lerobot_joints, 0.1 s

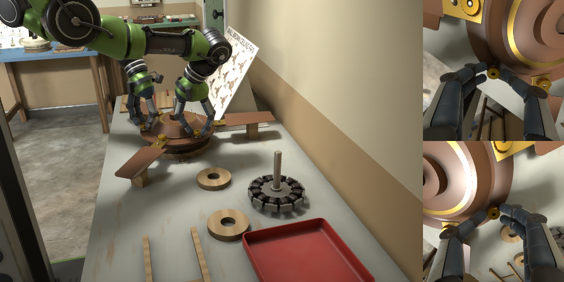R joints -17 15 64 23 -107 40, 473 -63 91, 6 -2 -100, 93 -37 7, 22, tips 0 -21 145, 12 19 146, -12 18 147. L joints -33 -17 99 18 -50 149, 332 34 91, -4 6 -100, 56 -83 -7, 23, tips 0 21 145, 12 -19 147, -12 -19 146. Torso joints 833. Base. Camera 312 -995 526, 19 87 -45, 97 -23 -4
{"right_j1.pos": -17.0, "right_j2.pos": 15.1, "right_j3.pos": 63.7, "right_j4.pos": 23.0, "right_j5.pos": -106.9, "right_j6.pos": 39.8, "right_grip.pos": 18, "right_thumb_x.pos": 0.0, "right_thumb_y.pos": -20.8, "right_thumb_z.pos": 145.3, "right_index_x.pos": 11.5, "right_index_y.pos": 18.7, "right_index_z.pos": 146.4, "right_middle_x.pos": -11.5, "right_middle_y.pos": 18.1, "right_middle_z.pos": 146.6, "left_j1.pos": -32.7, "left_j2.pos": -16.7, "left_j3.pos": 98.6, "left_j4.pos": 17.8, "left_j5.pos": -49.6, "left_j6.pos": 149.2, "left_grip.pos": 18, "left_thumb_x.pos": 0.0, "left_thumb_y.pos": 20.7, "left_thumb_z.pos": 145.2, "left_index_x.pos": 11.5, "left_index_y.pos": -19.4, "left_index_z.pos": 147.0, "left_middle_x.pos": -11.5, "left_middle_y.pos": -19.0, "left_middle_z.pos": 146.5, "t1.pos": 832.7, "forward.pos": 0.0, "left.pos": 0.0, "turn_left.pos": 0.0}

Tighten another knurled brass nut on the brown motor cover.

{"right_j1.pos": -18.3, "right_j2.pos": 16.8, "right_j3.pos": 60.5, "right_j4.pos": 17.1, "right_j5.pos": -109.7, "right_j6.pos": 28.8, "right_grip.pos": 10, "right_thumb_x.pos": 0.0, "right_thumb_y.pos": -16.5, "right_thumb_z.pos": 145.5, "right_index_x.pos": 11.5, "right_index_y.pos": 14.2, "right_index_z.pos": 146.8, "right_middle_x.pos": -11.5, "right_middle_y.pos": 13.8, "right_middle_z.pos": 146.5, "left_j1.pos": -35.6, "left_j2.pos": -17.3, "left_j3.pos": 98.3, "left_j4.pos": 6.8, "left_j5.pos": -44.3, "left_j6.pos": 168.5, "left_grip.pos": 11, "left_thumb_x.pos": 0.0, "left_thumb_y.pos": 16.5, "left_thumb_z.pos": 145.0, "left_index_x.pos": 11.5, "left_index_y.pos": -13.5, "left_index_z.pos": 146.2, "left_middle_x.pos": -11.5, "left_middle_y.pos": -14.5, "left_middle_z.pos": 146.5, "t1.pos": 832.7, "forward.pos": 0.0, "left.pos": 0.1, "turn_left.pos": 0.0}
